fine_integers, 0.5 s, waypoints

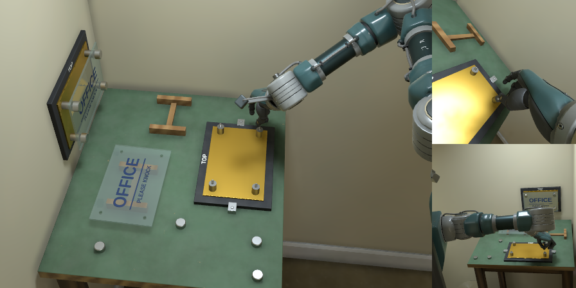R 263 -565 918, 0 0 -100, 6 -100 0, 0, tips 18 48 121, 21 93 126, 5 31 96, -11 64 103, -20 37 55. Base. Camera 597 399 1919, -15 -67 -73, -98 21 1
26316,-56530,91777,31400,950,1,0,1827,4795,12116,2108,9326,12552,505,3129,9608,-1148,6440,10295,-2050,3730,5461,0,0,0

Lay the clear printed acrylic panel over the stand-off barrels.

31721,-56302,91381,28780,11068,-873,43,1662,4894,12080,2100,9289,12552,593,2737,8379,-1199,7467,11143,-2043,3729,5456,8,-21,-1
